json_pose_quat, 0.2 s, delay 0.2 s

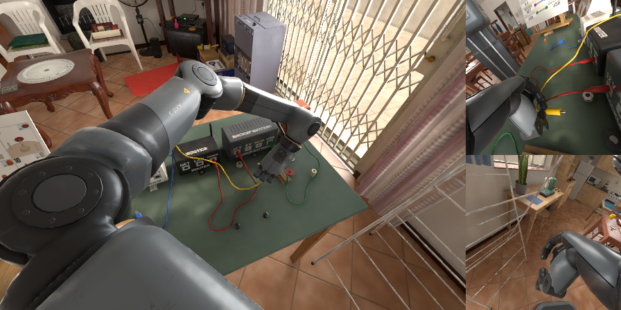R 415 -268 284, 28 -2 -96, -40 -91 -9, 7, tips 17 30 107, 25 63 109, 6 44 75, -13 40 67. L 497 188 36, 0 20 -98, 100 -4 -1, 0, tips 15 -37 108, 24 -51 110, 6 -44 70, -13 -41 62. Base. Head 35 50. Camera 113 44 614, 53 37 -77, 57 -82 0
{"right": {"position": [0.415, -0.268, 0.284], "rotation": [0.019, -0.968, 0.208, -0.139], "gripper": 0.007, "thumb": [0.017, 0.030, 0.107], "index": [0.025, 0.063, 0.109], "middle": [0.006, 0.044, 0.075], "ring": [-0.013, 0.040, 0.067]}, "left": {"position": [0.497, 0.188, 0.036], "rotation": [0.072, -0.719, -0.689, -0.067], "gripper": 0.000, "thumb": [0.015, -0.037, 0.108], "index": [0.024, -0.051, 0.110], "middle": [0.006, -0.044, 0.070], "ring": [-0.013, -0.041, 0.062]}, "base": [0.000, 0.000, 0.000], "head": [0.611, 0.874]}

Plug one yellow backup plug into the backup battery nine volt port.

{"right": {"gripper": 0.008, "thumb": [0.017, 0.029, 0.107], "ring": [-0.013, 0.040, 0.066]}, "left": {"position": [0.523, 0.227, 0.035], "rotation": [0.073, -0.707, -0.700, -0.066], "thumb": [0.018, -0.041, 0.106], "index": [0.024, -0.046, 0.107], "ring": [-0.013, -0.041, 0.063]}}
